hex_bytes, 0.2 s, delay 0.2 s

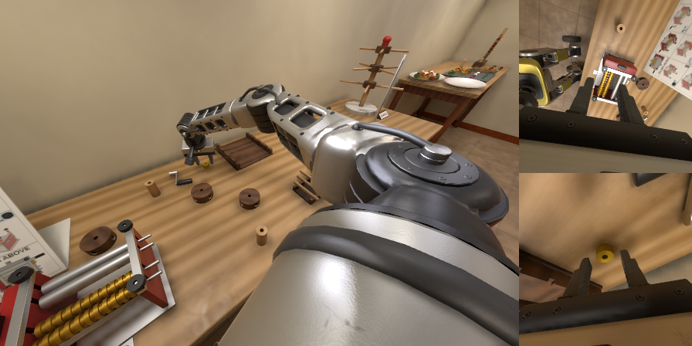R -229 448 570, -5 94 34, -99 0 -15, 46. L -384 55 -59, 0 100 0, -67 0 74, 37. Base. Head -52 42. Camera 1322, 0 67 74, 100 0 0

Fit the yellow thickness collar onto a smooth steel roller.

7FD7F980B80080080095F800800800800800800AA5800800800800800
